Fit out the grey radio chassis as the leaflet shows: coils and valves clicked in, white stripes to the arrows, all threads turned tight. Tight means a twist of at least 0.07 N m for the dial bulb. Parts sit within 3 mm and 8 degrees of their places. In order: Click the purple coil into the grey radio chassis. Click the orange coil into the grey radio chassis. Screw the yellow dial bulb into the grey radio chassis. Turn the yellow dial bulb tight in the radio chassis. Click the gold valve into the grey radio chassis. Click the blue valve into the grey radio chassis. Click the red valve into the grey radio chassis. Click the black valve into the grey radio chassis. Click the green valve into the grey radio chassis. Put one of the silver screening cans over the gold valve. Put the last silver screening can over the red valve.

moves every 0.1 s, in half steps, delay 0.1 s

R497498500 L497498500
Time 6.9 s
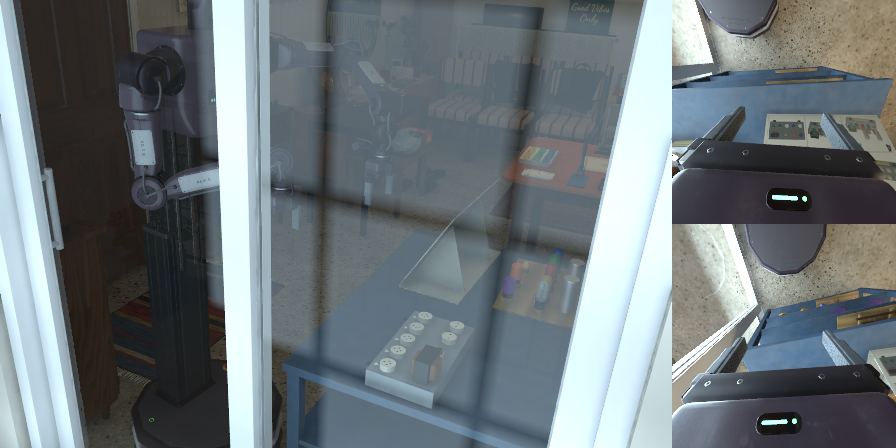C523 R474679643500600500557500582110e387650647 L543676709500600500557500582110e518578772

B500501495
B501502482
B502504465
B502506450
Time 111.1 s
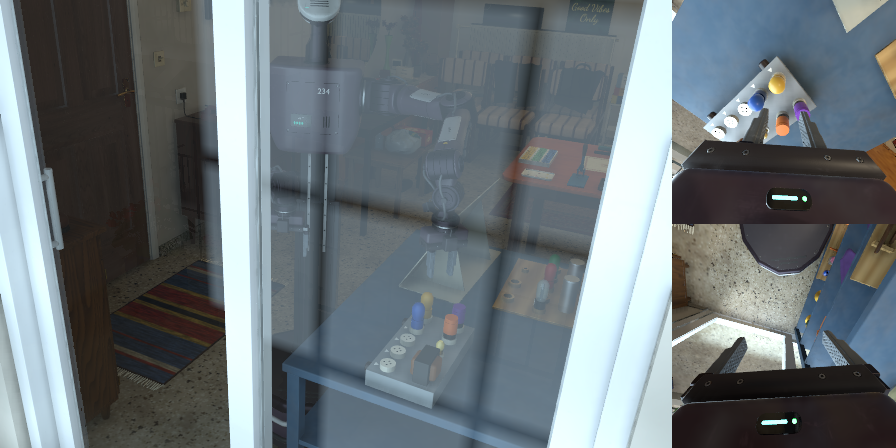C523 R474708673500600500600500491110e435679751 L577688611500600500596500528044e593598683

L586500565
L586502565501504498500e548498558
L586502565501506498500e541500555
L586502565500506500500e538504558
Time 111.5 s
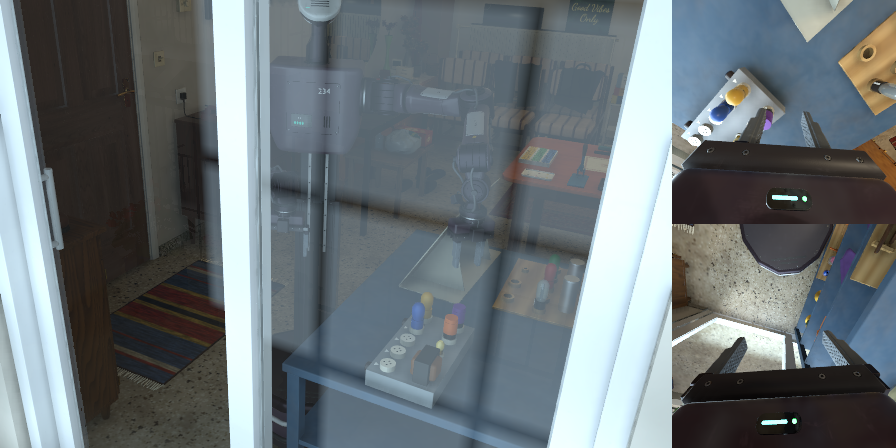C523 R474708673500600500600500491110e435679751 L599688626501600500597499524051e607597697

L586502568500506500500
L586502568500506500500
L586502565500506500500
L584500564500506500500
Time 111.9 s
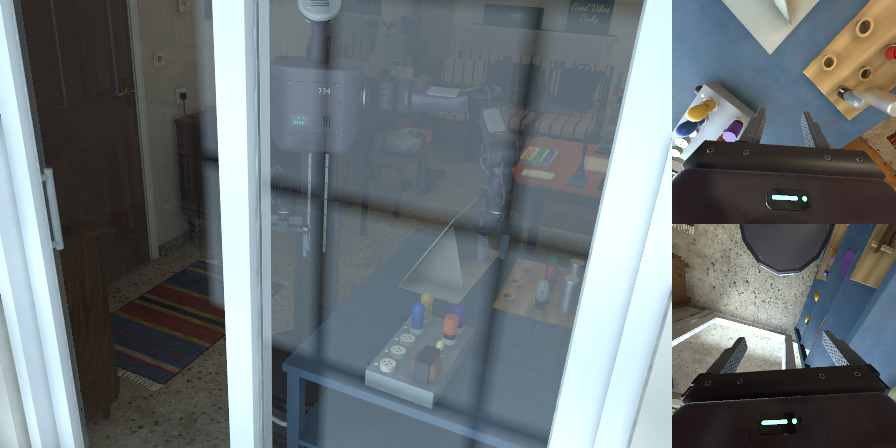C523 R474708673500600500600500491110e435678751 L619689640500600500598500519051e616599712

L586500565500506500500
L586502565
L586502565501504498500
L586500565501506498500
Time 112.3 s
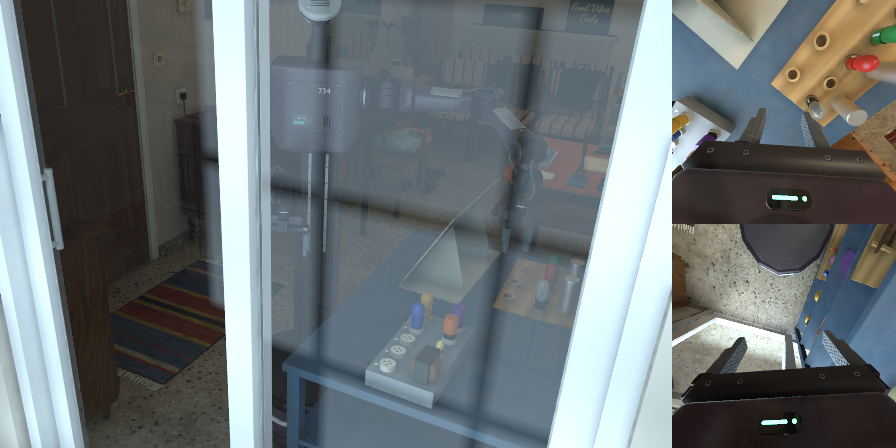C523 R474708673500600500600500491110e435678751 L636689652500600500599500515051e620602724

L586502565500506500500
L584502564500506500500
L580504560
L570510553500504497500
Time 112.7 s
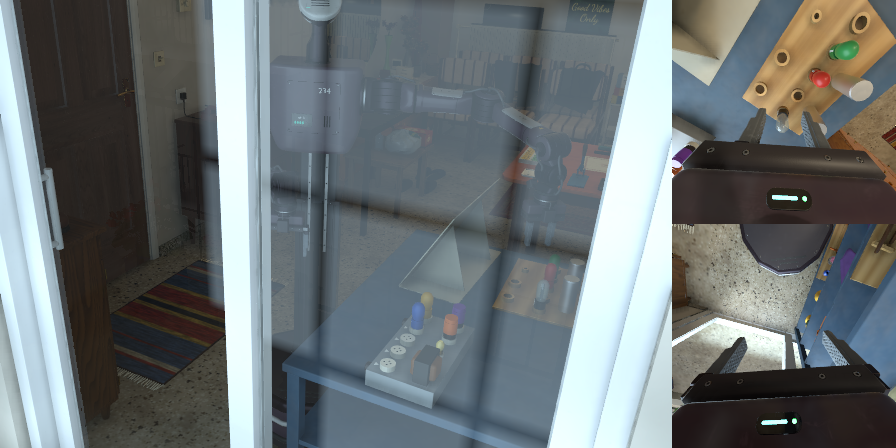C523 R474708673500600500600500491110e435678751 L656690666499600500599501511051e621604729

L555522543
L538532533
L524544521500500500500
L514550514
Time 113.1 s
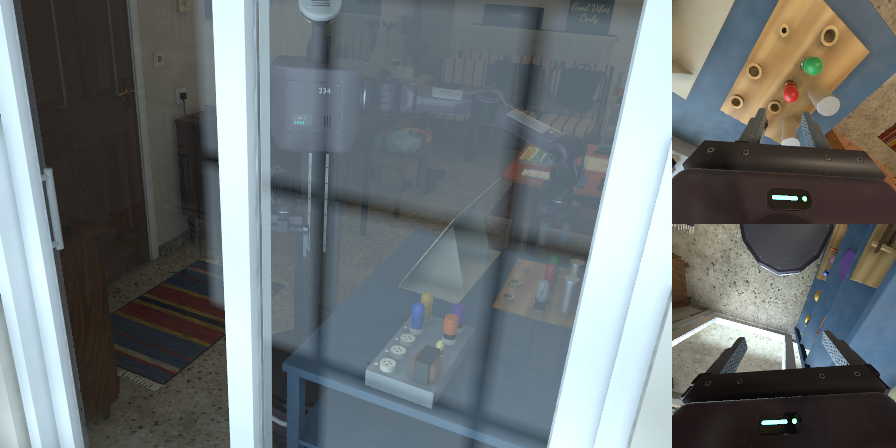C523 R474707673500600500600500491110e435678751 L672696677500600500600500508051e621605728

L507546508
L501536506
L496520505
L496506502
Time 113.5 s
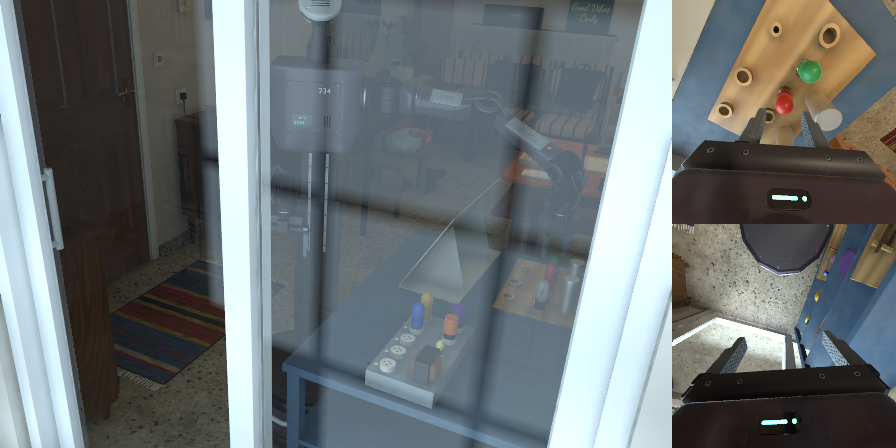C523 R474708673500600500600500491110e435678751 L674706679500600500600500508051e620606723

hold
hold
L498496503
hold
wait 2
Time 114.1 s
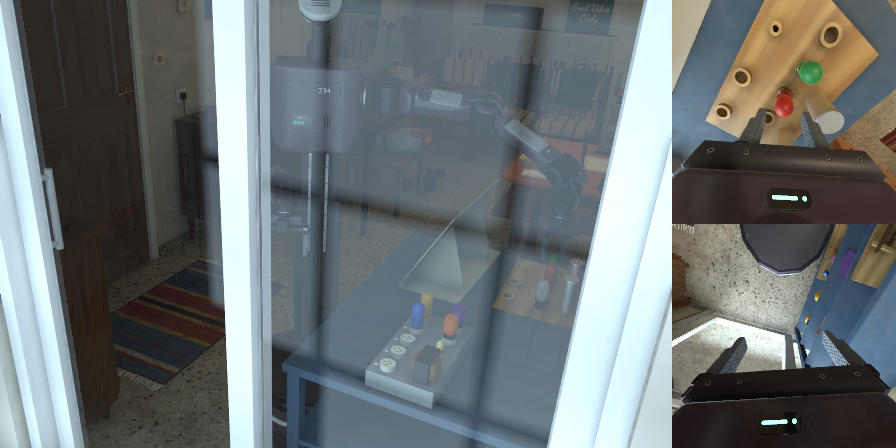C523 R474708673500600500600500491110e435678751 L674707679500600500600500508051e620607722

hold
hold
L494496501
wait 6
L498516503
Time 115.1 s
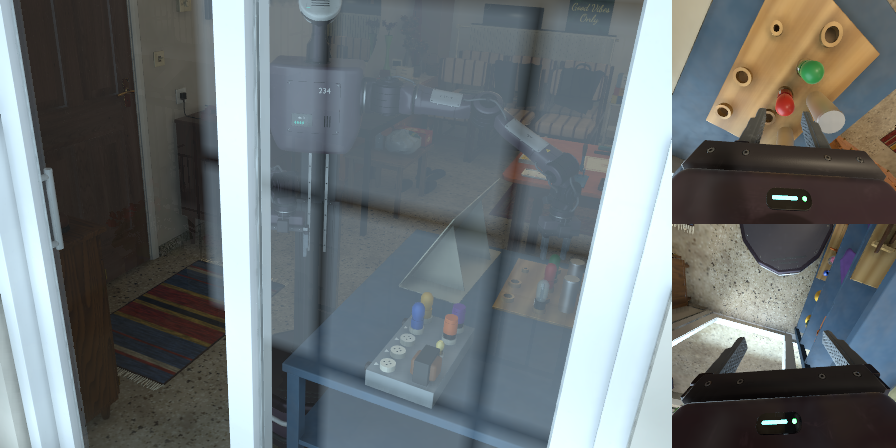C523 R474708673500600500600500491110e435678751 L674707678500600500600500508051e620607722

L500534503
L500546503
L499550502
L498548503
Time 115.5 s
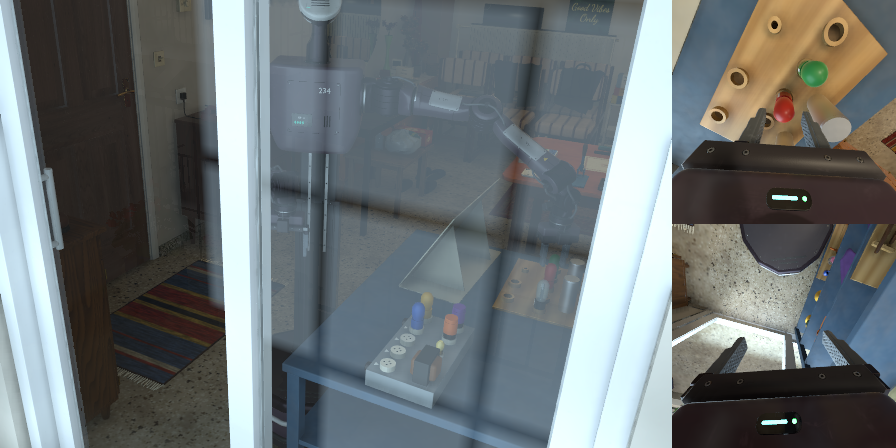C523 R474708673500600500600500491110e435678751 L674714678500600500600500508051e618609719

L498540503
L498530503
L496522502
L498510503
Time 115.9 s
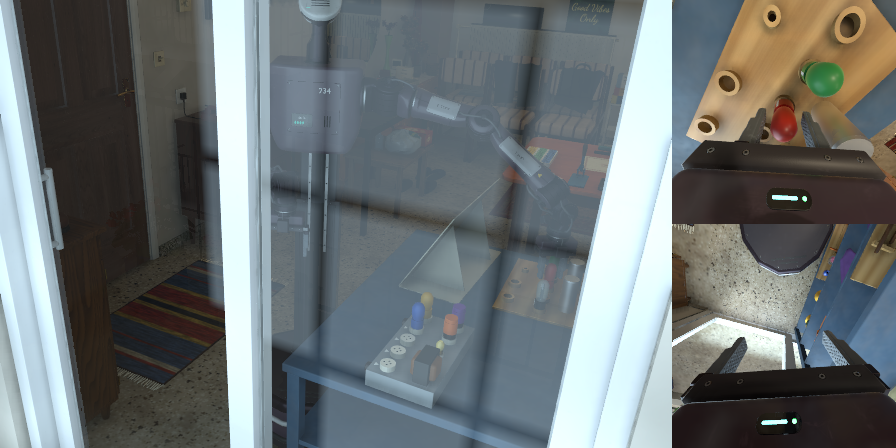C523 R474708673500600500600500491110e435678751 L674724678500600500600500508051e616615715

hold
hold
L496496502500500500460
L496496502500500500460
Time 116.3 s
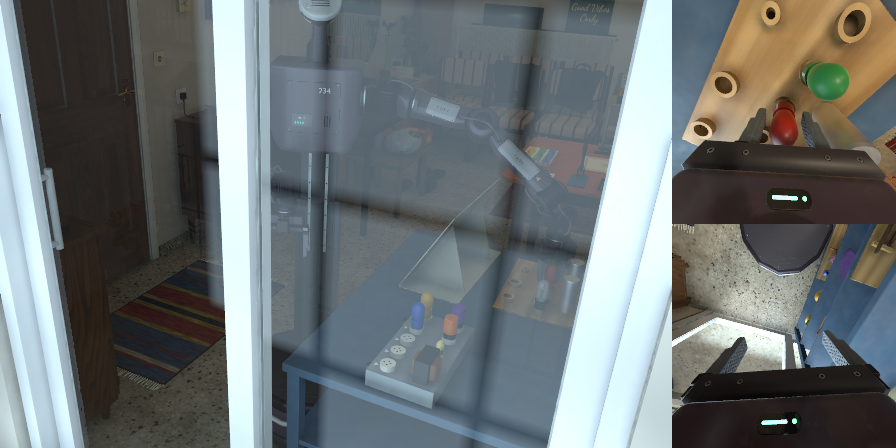C523 R474708673500600500600500491110e435678751 L674726679500600500600500508051e616616715

L498498503500500500460
L498498503
hold
L496496502498500499460
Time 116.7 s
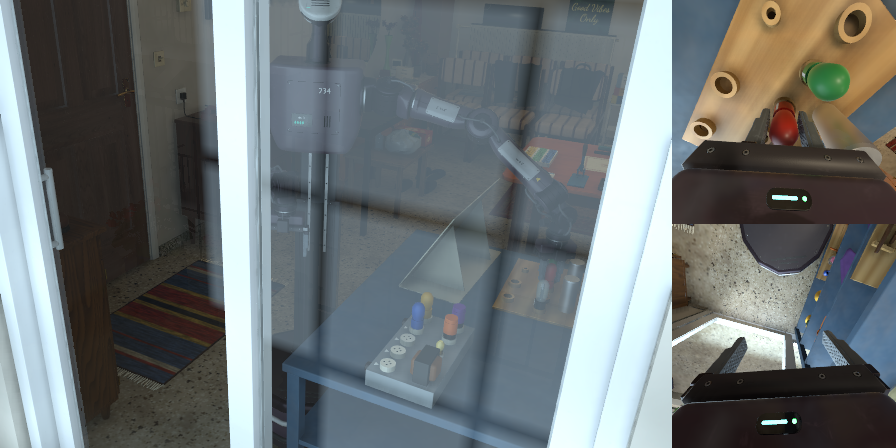C523 R474708673500600500600500491110e435678751 L674726678500600500600500508033e616617714

hold
L498496503
hold
hold
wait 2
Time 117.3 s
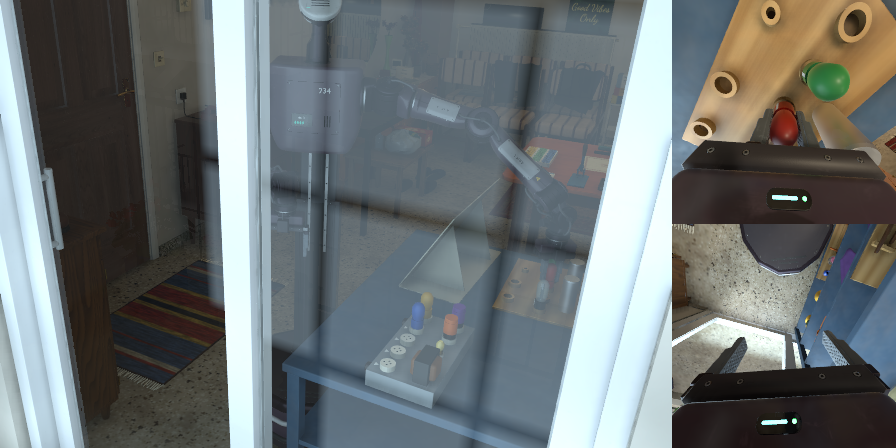C523 R474708673500600500600500491110e435678751 L674726678500600500600500508032e616616715

hold
L496476502
L496454499
L490440497
L477436490
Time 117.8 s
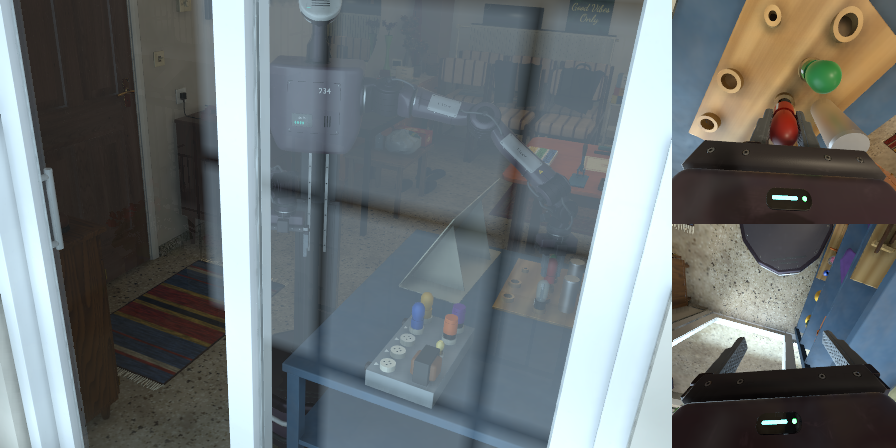C523 R474708673500600500600500491110e435678751 L674720678500600499600500508032e617613717

L460442476502496501500
L444454461502492501500
L433464449500490500500
L427470445500488500500
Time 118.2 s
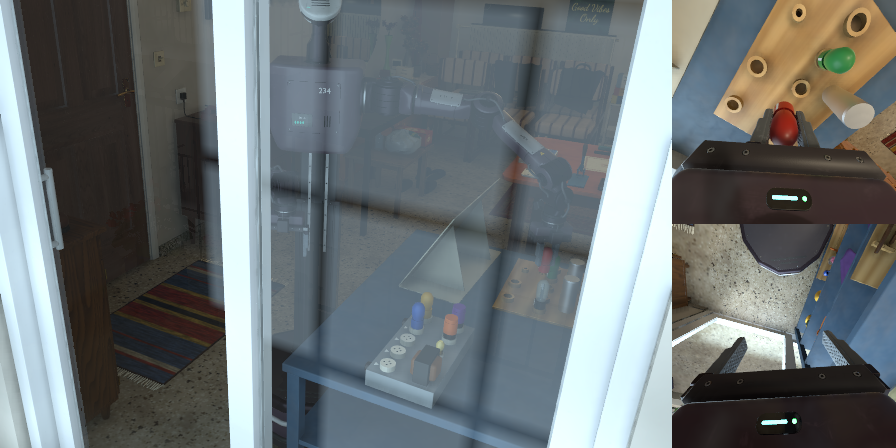C523 R474708673500600500600500491110e435678751 L665709671500600500599500512032e620607722

L422470444500486500500
L422470444500486500500
L422472444500486500500
L423472442500486500500
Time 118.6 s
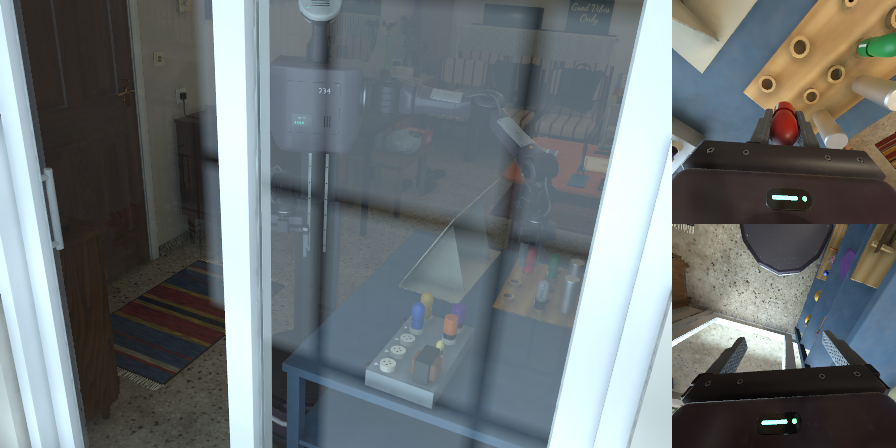C523 R474708673500600500600500491110e435678751 L648703658501600500597500523032e620605722

L428474446500488500500
L436476452500488500500
L452482464
L468486480499496502500
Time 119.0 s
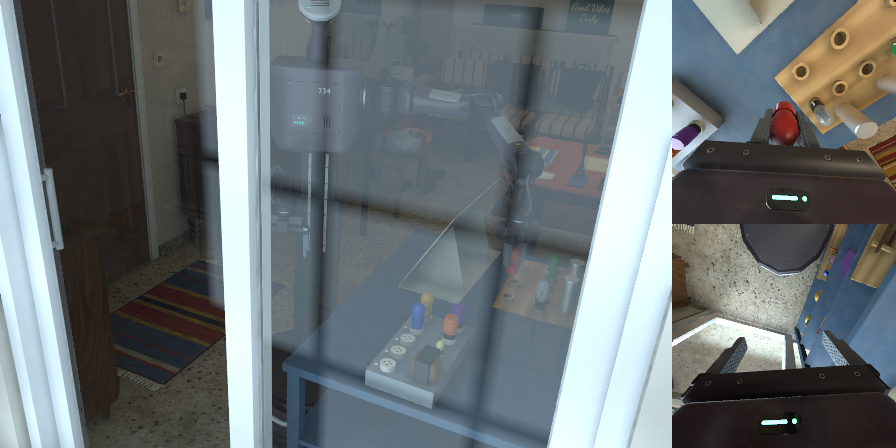C523 R474708673500600500600500491110e435678751 L633698646501600500595499532032e618604716

L483492492499496502500
hold
hold
hold
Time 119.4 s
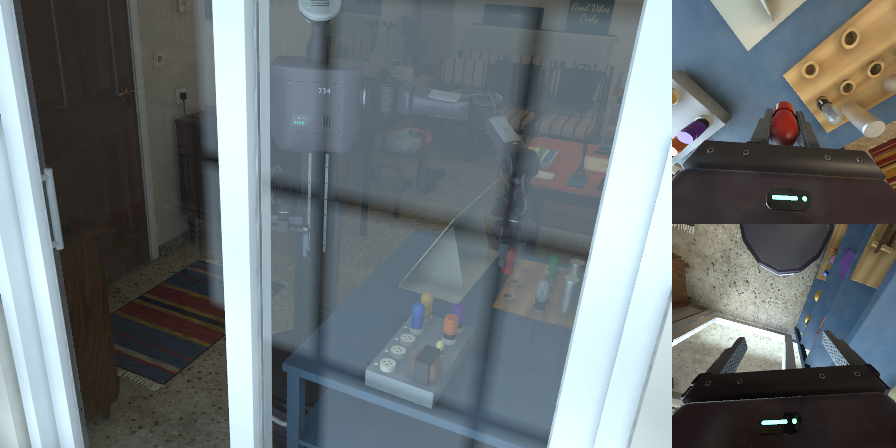C523 R474707673500600500600500491110e435678751 L631697644500600500594500534032e617604714

hold
hold
hold
L499498502
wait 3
B503499496
